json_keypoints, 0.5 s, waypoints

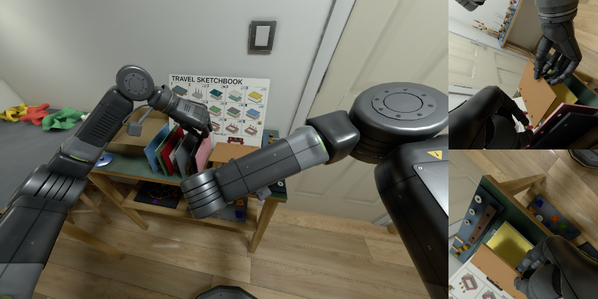R 492 6 903, 99 -12 -10, -11 -11 -99, 0, tips 15 39 124, 22 53 125, 4 53 124, -12 50 122, -28 51 109. L 552 111 966, 42 -5 -91, 12 99 0, 0, tips 15 -36 124, 16 -58 126, 7 -44 74, -10 -40 66, -21 -39 60. Base. Head 4 33. Camera 172 7 1261, 73 6 -68, 7 -100 -1
{"right": {"points": [373.6, 19.7, 914.5, 493.3, 6.8, 912.6, 491.1, 4.6, 892.9], "thumb": [15.0, 39.4, 124.1], "index": [21.6, 53.5, 125.4], "middle": [4.1, 52.5, 124.3], "ring": [-12.0, 50.0, 121.6], "little": [-27.9, 51.1, 108.7]}, "left": {"points": [502.1, 117.3, 1074.7, 553.5, 121.1, 965.9, 551.1, 101.0, 965.9], "thumb": [15.1, -35.7, 124.4], "index": [15.7, -58.3, 126.0], "middle": [6.6, -43.5, 74.4], "ring": [-9.7, -40.3, 65.5], "little": [-21.1, -38.7, 59.8]}, "base": [0.0, 0.0, 0.000], "head": [0.068, 0.571]}

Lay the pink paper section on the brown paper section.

{"right": {"points": [372.8, 20.6, 905.9, 492.5, 7.8, 904.5, 490.4, 5.6, 884.7], "thumb": [14.3, 57.6, 117.0], "index": [20.2, 41.5, 120.5], "middle": [4.8, 49.4, 122.7], "ring": [-12.2, 48.0, 120.4], "little": [-27.8, 51.0, 108.7]}, "left": {"points": [502.0, 117.3, 1074.9, 553.4, 121.3, 966.0, 551.0, 101.0, 966.1], "thumb": [15.1, -35.5, 124.4], "index": [15.2, -58.2, 125.9], "middle": [6.6, -43.6, 74.5], "ring": [-9.7, -40.3, 65.1], "little": [-21.6, -38.8, 59.2]}, "base": [0.0, 0.1, 0.000]}
